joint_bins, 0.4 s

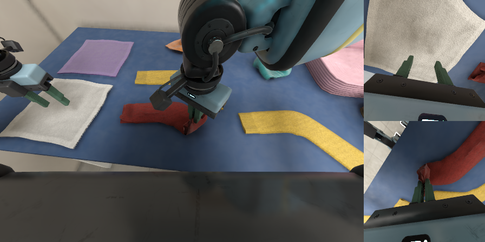R joints 146 20 -98 118 -71 82 -46, 382 -35 95, -2 -2 -100, 63 78 -3, 5. L joints 144 76 -106 112 96 -91 41, 457 414 62, 0 0 -100, 9 -100 0, 55. Torso joints 294. Base. Head 0 61. Camera 214 0 376, 48 0 -88, 0 -100 0

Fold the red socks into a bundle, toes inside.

125 109 131 91 136 145 95 0 128 128 128 128 128 128 128 128 128 128 128 128 128 128
